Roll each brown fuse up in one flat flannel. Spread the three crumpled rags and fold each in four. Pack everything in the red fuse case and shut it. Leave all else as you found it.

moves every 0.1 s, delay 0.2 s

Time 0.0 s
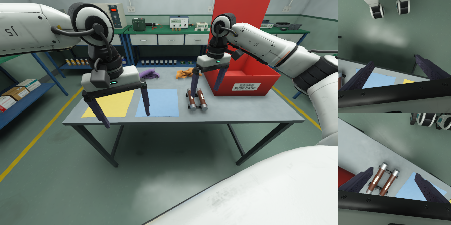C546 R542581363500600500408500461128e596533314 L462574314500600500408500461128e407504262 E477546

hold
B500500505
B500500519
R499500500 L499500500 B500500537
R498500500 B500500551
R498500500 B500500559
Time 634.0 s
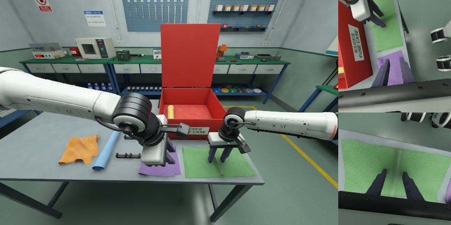C536 R555625324500600500400500498051e610535278 L501591308530592524493527404030e407513289 E500536

R501502499500500500511
hold
hold
hold
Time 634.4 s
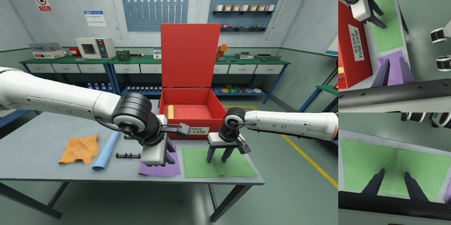C536 R555625324500600501400500497062e610535278 L501591308530592524493527404030e407513289 E500536

R501502500499500500511
hold
hold
hold
hold
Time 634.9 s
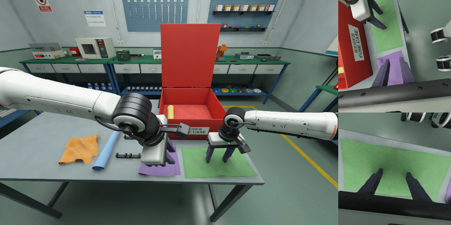C536 R555625324500600500400500497072e610535278 L501591308530592524493527404030e407513289 E500536

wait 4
R501499499
R501495499
R500492500
R500491500500500500496
R506491500
R513492500500500500492
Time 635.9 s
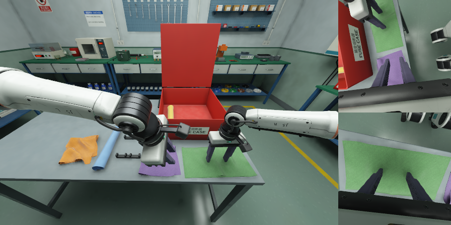C536 R555623324500600500400500497073e610534278 L501591308530592524493527404030e407513289 E500536

R521492500e511495489
R527493500500500500496e514494485
R530495500
R529497500500500500497
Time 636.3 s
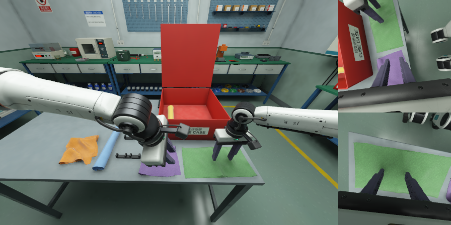C536 R564619324500600500400500497061e615532273 L501591308530592524493527404030e407513289 E500536

R527498501
R526500501500500500497
R526501501500501501500
R526502501500501501497
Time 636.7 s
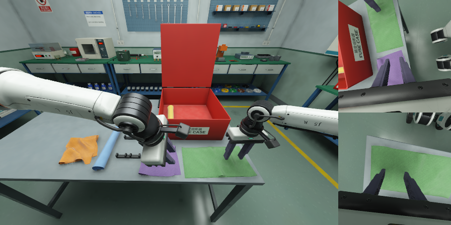C536 R576618324499600500400499497055e620532266 L501591308530592524493527404030e407513289 E500536

R524503501500501501500
R522503502500501501496
R518503501500501501500
R514503501500500501500
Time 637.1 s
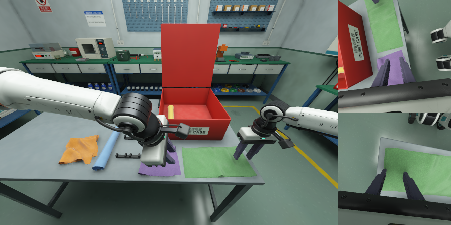C536 R586619325497600500400497499048e624534261 L501591308530592524493527404030e407513289 E500536

R508507501
R503511501
R500512500
R500510499
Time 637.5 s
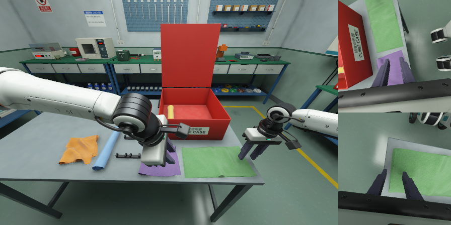C536 R590622325496600500400496499048e625535260 L501591308530592524493527404030e407513289 E500536

R500507500
R500505500
R500503500
hold
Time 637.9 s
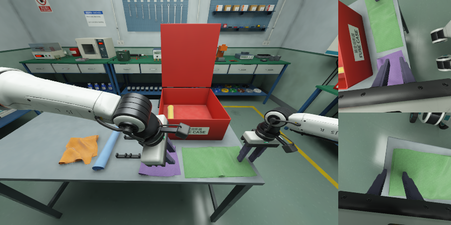C536 R590626325496600500400496499048e624536260 L501591308530592524493527404030e407513289 E500536

hold
R499499500
R498497500
R497497500
R497499500
R498502500
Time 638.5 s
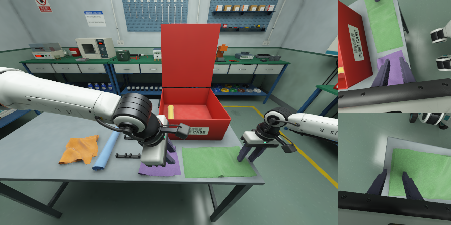C536 R590625325496600500400496499048e624536260 L501591308530592524493527404030e407513289 E500536

R499505500e498497502
Re499498502
hold
hold
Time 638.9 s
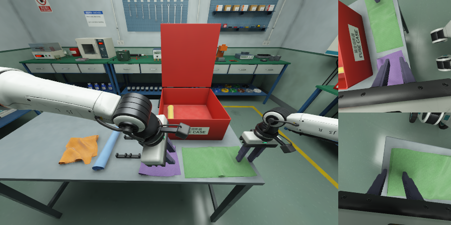C536 R589625325496600500400496499048e624535261 L501591308530592524493527404030e407513289 E500536

hold
R501502500500500500496
hold
hold
hold
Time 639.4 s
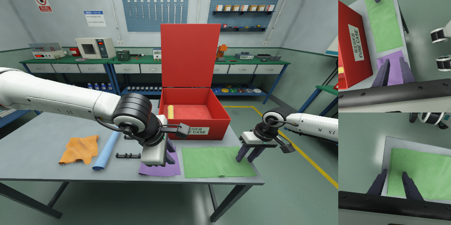C536 R589626325496600500400496499047e624535261 L501591308530592524493527404030e407513289 E500536

hold
hold
R500502500500500500492
R499502500500500500493
R498502500500500500494
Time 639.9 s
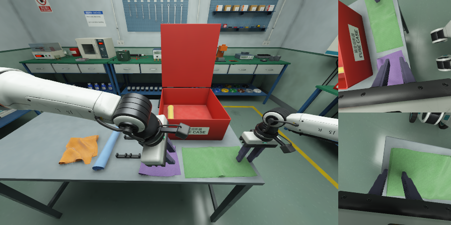C536 R589626325496600500400496499036e624535261 L501591308530592524493527404030e407513289 E500536

R496502500
R496502499500500501490
R496501499
R497502499499500501497
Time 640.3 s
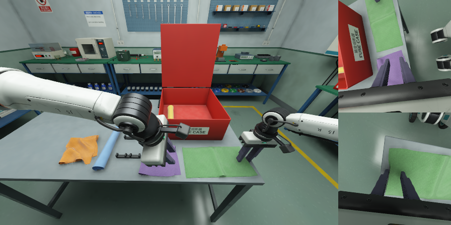C536 R588626325495600500400495499027e624535261 L501591308530592524493527404030e407513289 E500536

R496502500
R497502500500500501500
hold
hold
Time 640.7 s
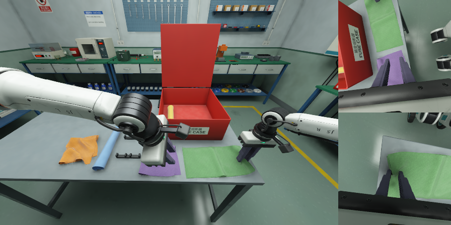C536 R587626325494600500400494499023e624536262 L501591308530592524493527404030e407513289 E500536

R499502499500500500495
hold
hold
hold
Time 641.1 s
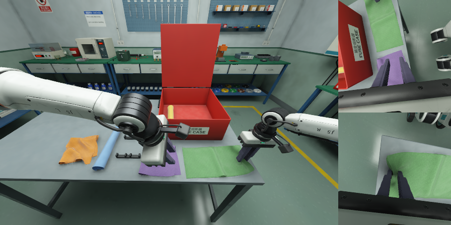C536 R586626325494600500400494499019e624536261 L501591308530592524493527404030e407513289 E500536

R499501499499500500493
R498501499499500501500
R498502500500500502496
R497502500500500502500
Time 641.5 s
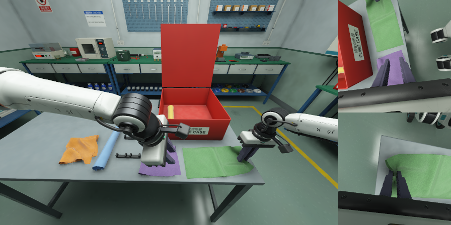C536 R586626325493600500400493499012e624536261 L501591308530592524493527404030e407513289 E500536

R496502500500500503495
R496501500500500504500
R497502499500500504500
R498502499499500504500
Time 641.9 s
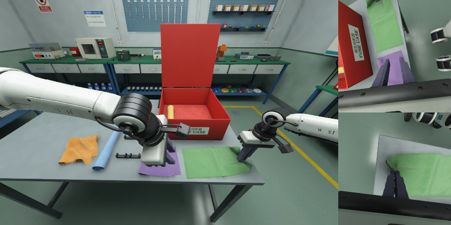C536 R584626325489599500401489499004e624536261 L501591308530592524493527404030e407513289 E500536

hold
R499502500500500501500
hold
hold
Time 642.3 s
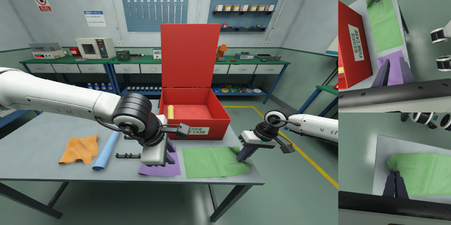C536 R584626325485599500401485499004e625537260 L501591308530592524493527404030e407513289 E500536

hold
R500500500
R500499500
R499497500
R499494500
R499492500500500499500
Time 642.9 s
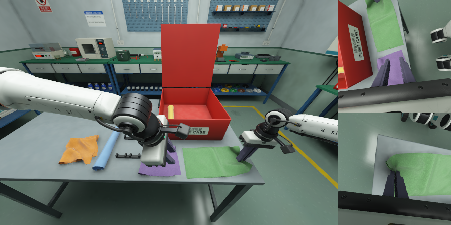C536 R584625325485599500401485499004e625536260 L501591308530592524493527404030e407513289 E500536

R499492500500500498500
R497490500500500496500
R496488500500500494500
R496487500499500493500
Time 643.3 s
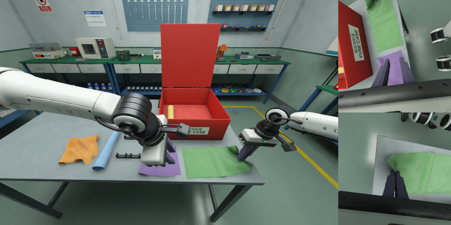C536 R583622325487599500401487499004e624535260 L501591308530592524493527404030e407513289 E500536

R496488500499500494500
R497490501500500495500
R498492500500500495500
hold
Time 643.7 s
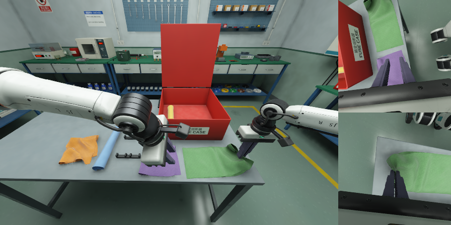C536 R582616325497600500400497499004e622532263 L501591308530592524493527404030e407513289 E500536

hold
hold
R500500500
hold
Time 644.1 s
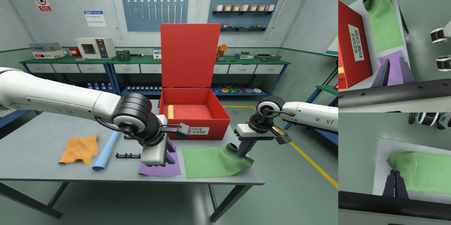C536 R581615325500600499400500499004e622532264 L501591308530592524493527404030e407513289 E500536

R498497500 L496500500500502500503
R496493500500500499500 L488500501501505502500
R492490500500500498500e497492503 L480499502502509503506
R491488500500500498500 L477499503502511503500
R490486500500500497500 L475499503502511504508e479500488
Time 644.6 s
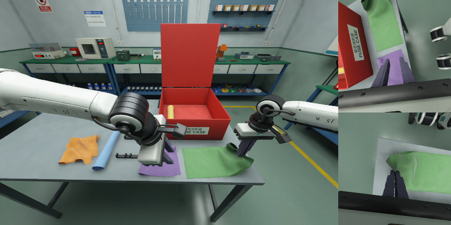C536 R580613325501600500400501500004e621530265 L497591309530593524487528405030e402514287 E500536

R489486500 L473499503503512504500e478499486
R489487500500500497500 L471498503503513504503
R489488500500500497500 L469499503503514505500
R488490500499500497500 L468499504503515505503
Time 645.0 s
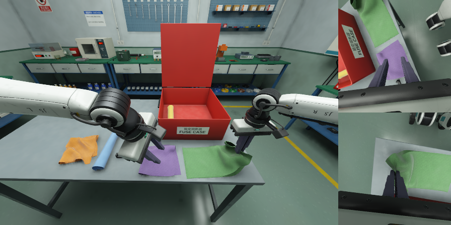C536 R575607325504600500400504500004e618527268 L486590310529593522469531410042e392514281 E500536

R488491500499500497500 L468499504503515505500
R487491500500500497500 L466499504503516505504
R486491500500500497500 L465499504503516505500
R485492499500500497500 L466498504503516505503
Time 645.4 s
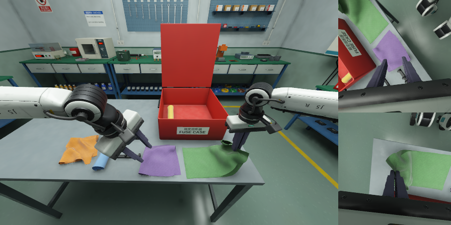C536 R570602325509600499400509500004e615524272 L472590312527594520447532422049e381518272 E500536

R485493499500500496500 L466498504503516505500e485503480
R485493499500500496500 L466498504503516505503
R485494499500500496500 L466498504503516505500
R484496500500500496500 L466499504502516505503
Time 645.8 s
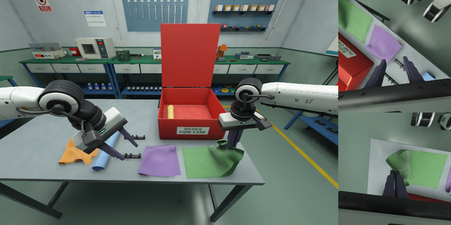C536 R563599325515599500401515500004e609521277 L456589314526595518427531439055e373521263 E500536

R485497500500500496500 L467499504502515504500
R485499500500500496500 L469499504502514504503
R484501500500500496500 L471499503502514504500
R483503500500500495500 L472499503502514504503
